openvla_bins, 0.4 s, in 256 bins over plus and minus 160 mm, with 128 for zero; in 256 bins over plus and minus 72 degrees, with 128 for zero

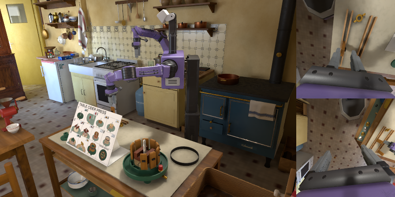R -94 -393 1930, 4 94 35, -14 35 -93, 94. L -285 37 1721, 5 94 34, -60 30 -74, 34. Base. Camera 794, -4 -94 -35

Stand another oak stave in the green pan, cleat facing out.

128 128 128 128 128 128 255 127 127 130 128 128 128 91 128 128 128
